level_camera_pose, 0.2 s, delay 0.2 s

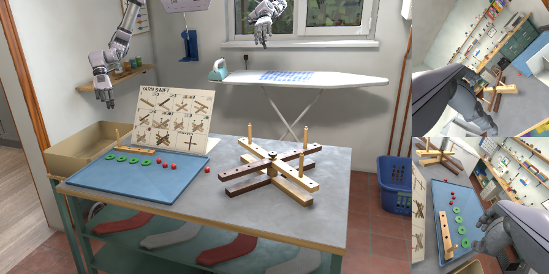R -470 451 1439, 0 100 -4, 35 -3 -94, 30, tips 15 24 124, 22 69 125, 5 69 125, -11 40 66, -27 38 59. L 246 255 1595, 7 91 -42, 38 36 85, 96, tips 15 12 123, 26 -105 124, 5 -106 125, -16 -106 122, -40 -102 103. Base. Camera 691, -3 41 91, 100 7 0
R383613610500600496535497406030t500500500i500500500m500500500r500500500l500500500 L562564649507591458538536585096t500500500i500500500m500500500r500500500l500500500 B500500500

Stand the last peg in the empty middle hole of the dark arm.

R383630611500600499537499407030l500500499
